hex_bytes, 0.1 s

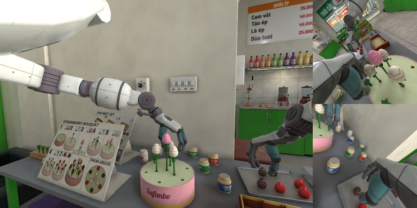R 428 324 591, 0 100 1, -28 -1 96, 44, tips 21 25 153, 33 90 154, 9 90 155. L 65 274 675, 2 100 4, -97 2 24, 31, tips 21 -33 153, 33 -85 154, 9 -85 154. Base. Camera 417, 0 9 100, 100 2 0

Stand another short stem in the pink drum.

800800800800800800A128008008008008008008008008007E986F7238027FC7F1BD8800800800800800800800800800800800800
